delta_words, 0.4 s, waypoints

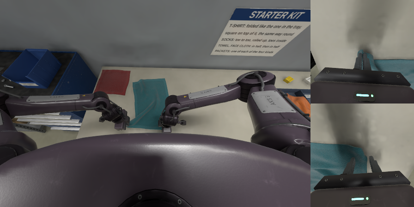R 56 676 172, -6 100 7, 2 7 -100, 44. L -182 664 184, 12 99 0, -3 0 100, 3. Base. Head 0 63. Camera 715, 0 89 45, 100 0 0

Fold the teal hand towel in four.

R left 4 down 18 near 2 tipaway 1 tipright 1 close 3 L left 1 tipaway 0 close 2 B500500500 E500500
